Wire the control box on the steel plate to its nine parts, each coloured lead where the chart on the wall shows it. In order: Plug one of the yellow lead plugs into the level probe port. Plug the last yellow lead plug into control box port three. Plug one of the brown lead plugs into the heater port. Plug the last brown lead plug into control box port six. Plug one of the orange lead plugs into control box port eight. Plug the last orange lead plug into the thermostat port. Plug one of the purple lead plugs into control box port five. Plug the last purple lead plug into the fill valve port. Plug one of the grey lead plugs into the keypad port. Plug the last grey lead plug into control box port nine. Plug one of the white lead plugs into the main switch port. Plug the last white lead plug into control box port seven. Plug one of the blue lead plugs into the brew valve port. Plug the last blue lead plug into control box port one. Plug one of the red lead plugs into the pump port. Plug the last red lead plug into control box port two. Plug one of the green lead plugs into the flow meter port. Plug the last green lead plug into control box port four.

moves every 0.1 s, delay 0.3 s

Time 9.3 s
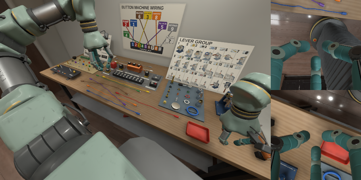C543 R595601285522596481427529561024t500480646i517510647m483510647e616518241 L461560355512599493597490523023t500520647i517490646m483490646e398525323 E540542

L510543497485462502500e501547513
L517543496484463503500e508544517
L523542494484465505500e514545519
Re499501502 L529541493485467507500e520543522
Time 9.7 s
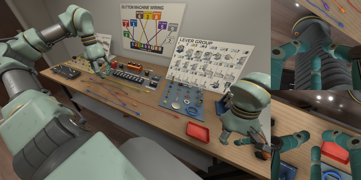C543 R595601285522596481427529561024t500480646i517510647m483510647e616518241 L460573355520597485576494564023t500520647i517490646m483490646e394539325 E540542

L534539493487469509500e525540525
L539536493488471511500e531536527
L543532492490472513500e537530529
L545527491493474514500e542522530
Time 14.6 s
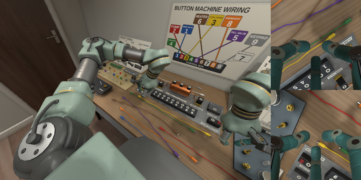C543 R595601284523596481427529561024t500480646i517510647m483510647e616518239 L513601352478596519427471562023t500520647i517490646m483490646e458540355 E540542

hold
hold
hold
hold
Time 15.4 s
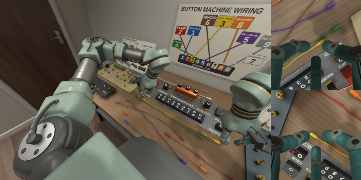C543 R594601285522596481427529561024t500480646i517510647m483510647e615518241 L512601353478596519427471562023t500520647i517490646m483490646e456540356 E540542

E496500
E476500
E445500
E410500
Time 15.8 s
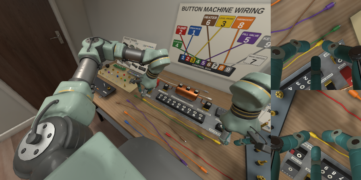C543 R594601285522596481427529561024t500480646i517510647m483510647e616518241 L513601353478596519427471562023t500520647i517490646m483490646e457540356 E540542

E385500
E377500
E390500
E421500
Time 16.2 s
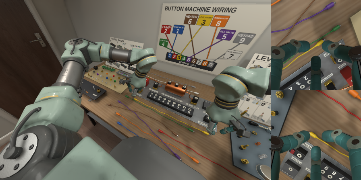C543 R584601299525596485418529549024t500480646i517510647m483510647e612518259 L492601353475596515418471550023t500520647i517490646m483490646e436540347 E530542

hold
hold
hold
hold
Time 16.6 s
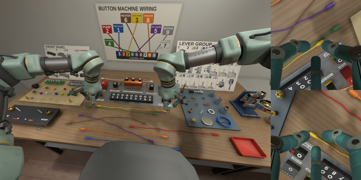C543 R540601330529596499404529504024t500480646i517510647m483510647e584518308 L434601334471596502404471505023t500520647i517490646m483490646e388540302 E502542

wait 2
R501501501 L501501501
R500513512500499500500 L500513511
R499528525 L500527524
R498540535500498500500 L499539534
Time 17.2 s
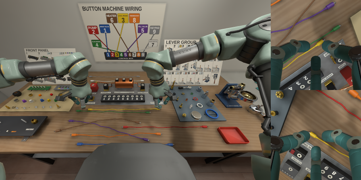C543 R536601331529596500404529500024t500480646i517510647m483510647e581518311 L430601331471596501404471501023t500520647i517490646m483490646e385540298 E500542

R498543539500498500500 L499543537500500501500
R499537533 L499537531
R499528524501498500500 L500527523
R500516513 L500515513
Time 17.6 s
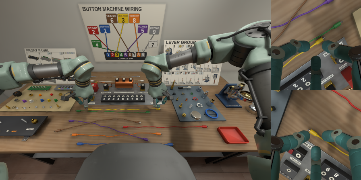C543 R536608338529596500404529499024t500480646i517510647m483510647e579523314 L430608338471596500404471501023t500520647i517490646m483490646e387544301 E500542

hold
hold
hold
hold
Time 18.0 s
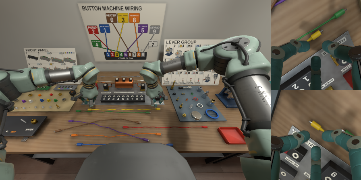C543 R535619347530596500405530497024t500480646i517510647m483510647e575531317 L429619346470596500404470501023t500520647i517490646m483490646e391550304 E500542

hold
hold
L500498499
R501498499
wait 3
L492503496500499506500
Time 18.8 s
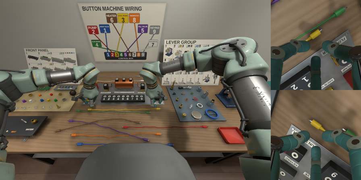C543 R535619348529596501404529497024t500480646i517510647m483510647e574532318 L429619347470596500404470501023t500520647i517490646m483490646e391551304 E500542

L484508492500499512500
L477513489500499516500
L475514488501500518500
L475515488501500518500
L476515489500500518500
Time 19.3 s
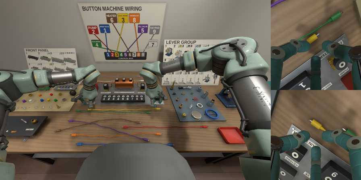C543 R535619348529596501404529497024t500480646i517510647m483510647e574532318 L426621346464593500407464501023t500520647i517490646m483490646e392551305 E500542

L483516492500500513500
L491517495
L497517497
L500515498
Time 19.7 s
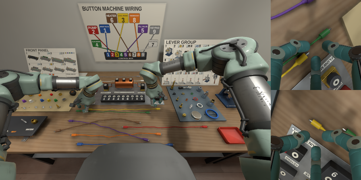C543 R535619348529596501404529497024t500480646i517510647m483510647e574532318 L417626343446584500416446500023t500520647i517490646m483490646e393551306 E500542

hold
L501504499
hold
hold
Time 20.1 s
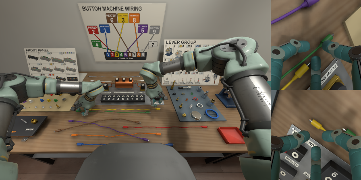C543 R535619348529596501404529497024t500480646i517510647m483510647e574532318 L415632342443582500418443500023t500520647i517490646m483490646e395554307 E500542

Lm499499500
Li501500500
hold
Lm500499501
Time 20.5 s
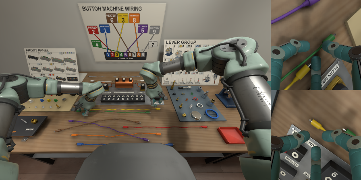C543 R535619348529596501404529497024t500480646i517510647m483510647e574532318 L415633342443582501418443500023t500520647i517490646m483491646e395555307 E500542

hold
L501500499
L500503499
L500504499
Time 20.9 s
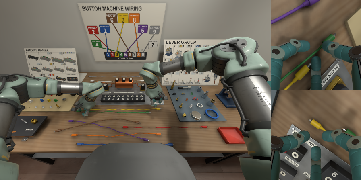C543 R535619348529596501404529497024t500480646i517510647m483510647e574532318 L415633342443582501418443500024t500520647i517490646m483491646e395555307 E500542

L500504499m500498500
hold
Li499497501m499496501
Lm499495501
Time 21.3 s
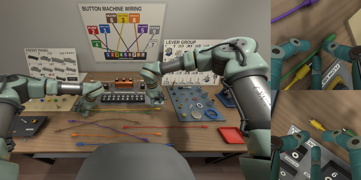C543 R535619348529596501404529497024t500480646i517510647m483510647e574532318 L415633342443582501418443500023t500520647i518492646m483492646e395555307 E500542

Li500495502m499494502
hold
Li500494502m499493502
L499501498i500493502
L500494499m499492502
L502487500i500493502m498492502
L509486502500499494500i501493502m498492502
L516488505500499489500i501499501m499498501
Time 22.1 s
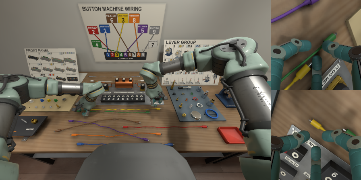C543 R535619348529596501404529497024t500480646i517510647m483510647e574532318 L415633342443582501418443500022t500520647i517493646m483492646e395555308 E500542

L520493506500498484500i501503499m500503499
L522496507500499482500i500504499m501505499
L522497507500498481500
L521498507501499482500
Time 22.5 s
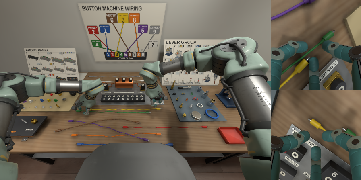C543 R535619348529596501404529497024t500480646i517510647m483510647e574532318 L418630343447585500415447500028t500520647i517486648m482485648e394554307 E500542

L515500505501499487500
L509503502
L504505500
L502506499
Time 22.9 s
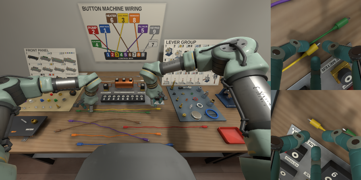C543 R535619348529596501404529497024t500480646i517510647m483510647e574532318 L425630345465594499406465498025t500520647i517489647m482489647e392556305 E500542

L501507499
L500507499
L498505499
L494503499
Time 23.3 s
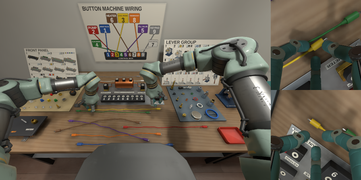C543 R535619348529596501404529497024t500480646i517510647m483510647e574532318 L428631346471596500404471498025t500520647i517489647m483489647e391559304 E500542

L491503499
L490503499
L491503499i501501501
Lt500496500i499503501m504503500
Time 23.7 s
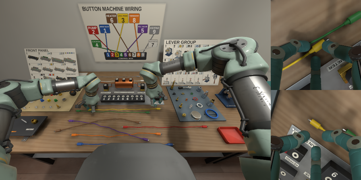C543 R535619348529596501404529497024t500480646i517510647m483510647e574532318 L427633346471596500404471498024t500520646i517490646m483489647e390560304 E500542

Lt500495500i498503501m505503500
Li498503501m505503500
Lt500501500i498503501m504503500
Li498503501
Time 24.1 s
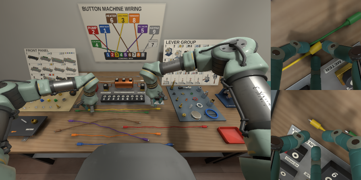C543 R535619348529596501404529497024t500480646i517510647m483510647e574532318 L425633346471596500404471498022t500519646i515489646m483490647e389560303 E500542

Lt500496499i498503499m505503498
Lt500492497i495504497m508504495
L497502499
Lt500494498
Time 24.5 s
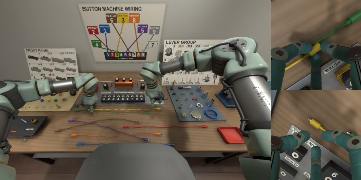C543 R535619348529596501404529497024t500480646i517510647m483510647e574532318 L425633346471596500404471498015t500518647i512492646m488494648e389560303 E500542

hold
hold
L499498499
L500493499
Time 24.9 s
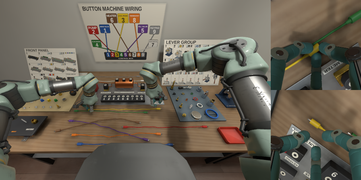C543 R535619348529596501404529497024t500480646i517510647m483510647e574532318 L425633346471596500404471498010t500514646i512493645m490495645e389560303 E500542

L504485499
L510478499m505502498
L520475499t500498499i494502498m506502498
L528476498t500498499i493503497m507502497
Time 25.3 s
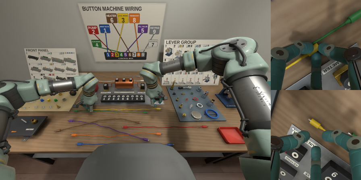C543 R535619348529596501404529497024t500480646i517510647m483510647e574532318 L424632346471596500404471498007t500512645i512494645m491496645e389559303 E500542

L533478499
L532480499t500500499i495501498m505501498
L524485499t500501500
Lt500499500
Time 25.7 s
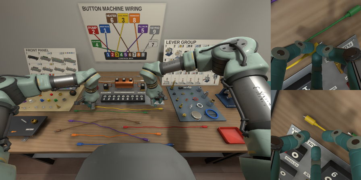C543 R535619348529596501404529497024t500480646i517510647m483510647e574532318 L431625346471596500404471498005t500509644i512495645m491497645e391556305 E500542

Lt500500501
Lt500499500
hold
Lt500501500i496501498m504500498
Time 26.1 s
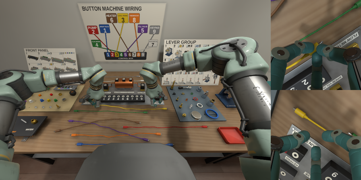C543 R535619348529596501404529497024t500480646i517510647m483510647e574532318 L438621346471596500404471498005t500510644i512495645m491497645e396553308 E500542

L493501499
L479506499i497500498m503500498
L466513499m504500498
L461519498t500499500i496501498
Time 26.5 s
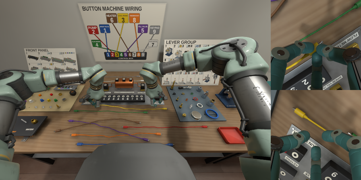C543 R535619348529596501404529497024t500480646i517510647m483510647e574532318 L438621346471596500404471498005t500510644i512495645m491497645e397553308 E500542

L467523498i495501498m505501498
L480523499
L492518499t500499499i494502497m506501497
Lt500498498i493503496m507502496
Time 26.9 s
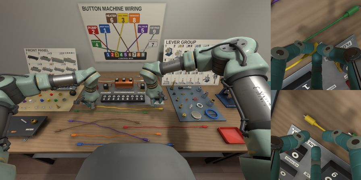C543 R535619348529596501404529497024t500480646i517510647m483510647e574532318 L428626346471596500404471498006t500510644i512495645m491497645e391555304 E500542

L501503499t500497498i491504496m509503495
hold
hold
hold
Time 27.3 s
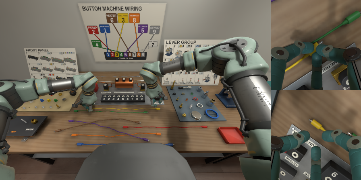C543 R535619348529596501404529497024t500480646i517510647m483510647e574532318 L424631346471596499404471498005t500510644i512495645m491497645e389559302 E500542

L501497499t500498499i493503496m507502496
L501495499500500499500t500502501i497500499m502498499
L501491499500500493500t500514503i509493501m489491502
L500487499500500487500t500518503i513491502m485489502
L499485499500500481500m485490502
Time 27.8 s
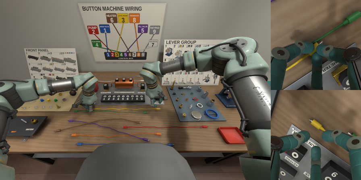C543 R535619348529596501404529497024t500480646i517510647m483510647e574532318 L424632346471596500404471498005t500510644i512495645m491497645e389559302 E500542

L498484498501500480500
L498488499501500485500i503498500m497498500
hold
L501496499500500497500
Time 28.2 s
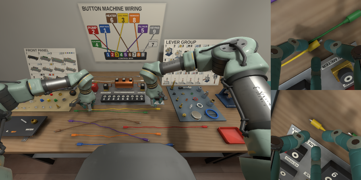C543 R535619348529596501404529497024t500480646i517510647m483510647e574532318 L424629346482598499402482498034t500526647i522488647m479488647e384559298 E500542

hold
hold
hold
Lt500509500i507496500m493496500
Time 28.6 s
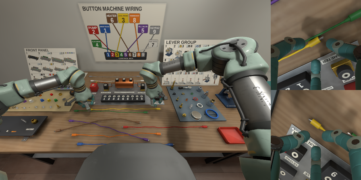C543 R535619348529596501404530497024t500480646i517510647m483510647e575532318 L424626346495600500400495498040t500528647i525486647m476486647e380560294 E500542

L501499499t500517500i514492500m485492500
Lt500524500i520488500m479488500
Lt500526500i523486500m476486500
Lt500525499i524486499m476486499
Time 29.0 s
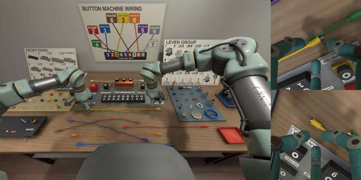C543 R535619348529596501404529497024t500480646i517510647m483510647e575532318 L424626346495600500400495498048t500532647i528484647m473484647e380560294 E500542

Lt500526499i525486499m476486499
Lt500521500i520489499m480489499
hold
Lt500506500
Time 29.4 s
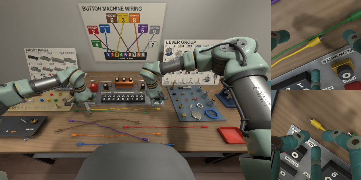C543 R535619348529596501404529497024t500480646i517510647m483510647e575532318 L424626346495600500400495498103t500560647i551470647m449470647e380560294 E500542

hold
hold
hold
L505489500
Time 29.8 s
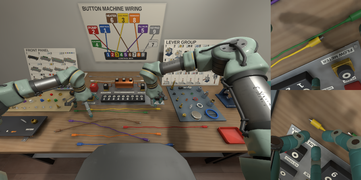C543 R535619348529596501404529497024t500480646i517510647m483510647e575532318 L424626346495600500400495498142t500581647i571459646m429459646e380560294 E500542

L509480500
L512473501
L513471501
L511475501
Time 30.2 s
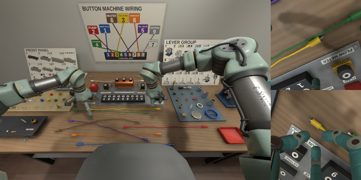C543 R535619348529596501404529497024t500480646i517510647m483510647e575532318 L424626346495600500400495498142t500582647i571459646m429459646e380560294 E500542

L509481500t500495499i496502500m505502500
L506491499500500503500t500488499i489506500m511506500
L504499499500500506500t500488500m511506500
L503504499500500509500t500490500i490506500m510506500
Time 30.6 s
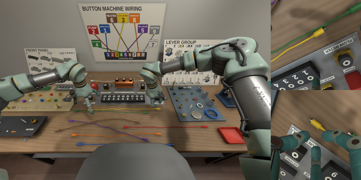C543 R535619348529596501404529497024t500480646i517510647m483510647e574532318 L428618347495600500400495498142t500582647i571459646m429459646e382556296 E500542

L502506499500500510500t500493500i490506500m510506500
L502507500500500510500t500495500i490506500m511506500
L502507499500500510500t500495500i490506500m511506500
L502507499500500510500t500494500i490506500m511506500
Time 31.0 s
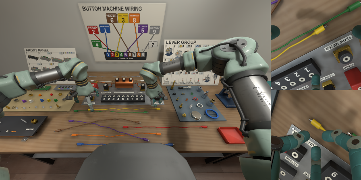C543 R535619348529596501404530497024t500480646i517510647m483510647e575532318 L429616347490600500401490498121t500569647i559466647m441466646e384554298 E500542

L502507499500500510500t500492500i490506500m511506500
L502506499500500508500t500491500i490506500m510506500
L501505499500500506500t500491500i490506500m510506500
L501502499500500504500t500491500i489506500m510506500
